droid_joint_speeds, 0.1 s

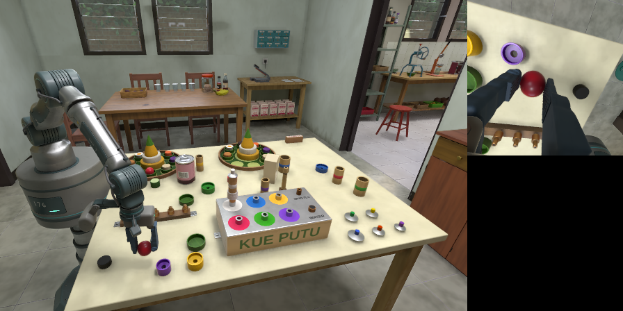R joints -53 52 77 -3 53 -136, 437 515 82, 1 -6 -100, 18 -98 6, 43. Torso joints 269. Base. Camera 988 827 694, -89 -2 -45, -3 100 1

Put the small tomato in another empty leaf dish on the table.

[-0.31, 0.22, -0.48, 0.01, 0.30, 0.46, 0.54, 0.000, 0.000, 0.000, 0.00]
